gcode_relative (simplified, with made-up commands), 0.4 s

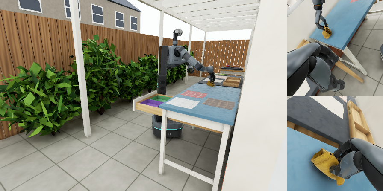R 600 -81 870, -5 -3 -100, 80 59 -6, 11, tips 17 39 124, 26 70 125, 6 63 124, -13 48 121. L 416 338 944, -2 -1 -100, -43 90 0, 52, tips 17 -13 124, 27 -81 125, 6 -81 124, -16 -81 121. Base. Camera -473 -2201 1297, 4 96 -29, 100 -4 1

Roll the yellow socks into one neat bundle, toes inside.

T1 G91 G1 X41.0 Y30.7 Z-3.5 A-7.4 B9.9 C2.2 S5.3
T1 M100 (thumb) 0.2 5.1 0.4
T2 G91 G1 X0.0 Y0.0 Z0.0 A0.0 B0.0 C0.0 S52.1
